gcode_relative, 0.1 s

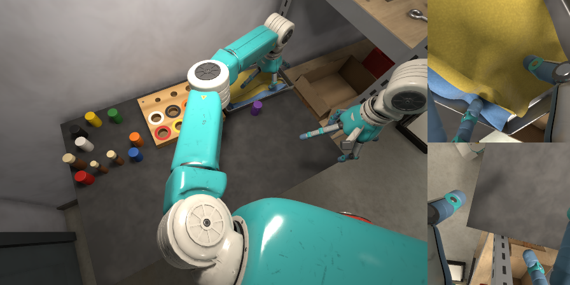R 370 1 171, 1 0 -100, 95 30 1, 92, tips 0 -53 123, 96 0 108, 0 52 123, -96 0 109. L 635 214 41, 9 -8 -99, 73 69 1, 66, tips 0 43 123, 100 0 105, 0 -37 126, -98 0 106. Base. Camera 53 261 642, 40 9 -91, 30 -95 4

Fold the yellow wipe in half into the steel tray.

T1 G91 G1 X0.0 Y0.0 Z0.0 A0.0 B0.0 C0.0 S92.4
T2 G91 G1 X0.0 Y0.0 Z0.0 A0.0 B0.0 C0.0 S56.7
T2 M100 (middle) 0.0 3.3 -0.9
